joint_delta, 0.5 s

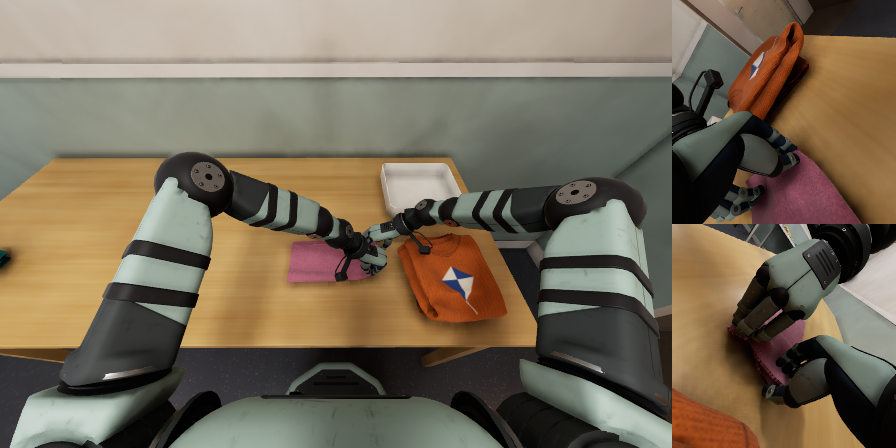R joints 110 29 27 89 -10 -33 -99, 500 -120 16, 1 13 -99, 3 99 13, 29, tips 13 18 105, 18 60 105, 3 60 105, -11 61 102. L joints 111 -1 42 97 3 -8 -74, 418 -104 22, -1 0 -100, -4 100 0, 0, tips 11 -30 104, 16 -42 105, 4 -43 106, -10 -39 103. Torso joints 692. Base. Head 0 52. Camera 130 -1 618, 61 0 -79, 0 -100 0

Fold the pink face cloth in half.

R491497501492497500499499t500500500i500500500m500500500r500500500 L499500500497500498500500t504480492i501513494m500508496r500500500
